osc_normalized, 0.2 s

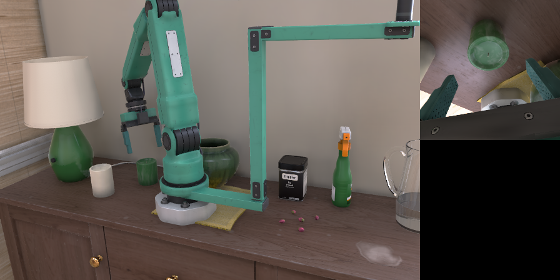R 138 225 928, -13 -21 -97, 85 -53 0, 96. Camera -885 -524 1332, 86 42 -30, 43 -90 -5

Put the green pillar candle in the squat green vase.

[-0.005, -0.001, -0.010, 0.000, 0.000, 0.000, -0.75]
